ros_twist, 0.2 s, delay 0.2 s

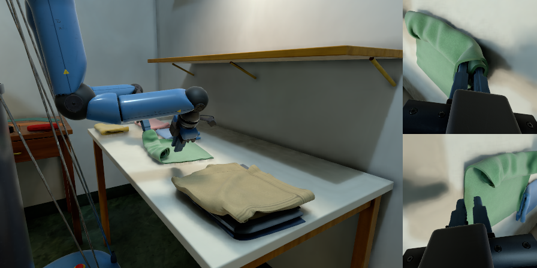R 418 -169 81, 2 60 -80, 2 80 60, 14. L 432 150 63, 1 -62 -78, 6 78 -62, 11. Base. Camera 16 -956 350, 52 82 -25, 84 -54 0

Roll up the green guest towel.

right_twist: {linear: {x: 0.000, y: 0.000, z: 0.000}, angular: {x: 0.00, y: 0.00, z: 0.00}}
right_gripper: {position: 0.014}
left_twist: {linear: {x: -0.003, y: -0.017, z: -0.027}, angular: {x: -0.06, y: -0.04, z: -0.08}}
left_gripper: {position: 0.006}
cmd_vel: {linear: {x: 0.000, y: 0.000}, angular: {z: 0.00}}
